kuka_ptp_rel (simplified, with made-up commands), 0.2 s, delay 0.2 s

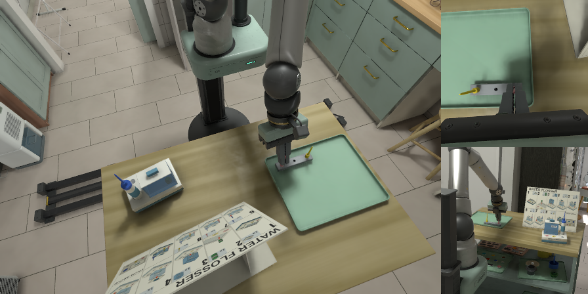R joints -34 35 -39 113 56 25 132, 594 26 50, 38 2 -92, 5 -100 0, 3. Torso joints 505. Base. Camera 821 -197 605, -50 12 -86, 31 95 -5

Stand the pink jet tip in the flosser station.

PTP_REL {A1 -1.20, A2 -2.19, A3 -2.57, A4 1.29, A5 -2.17, A6 1.08, A7 1.47}
GRIP(0.3)
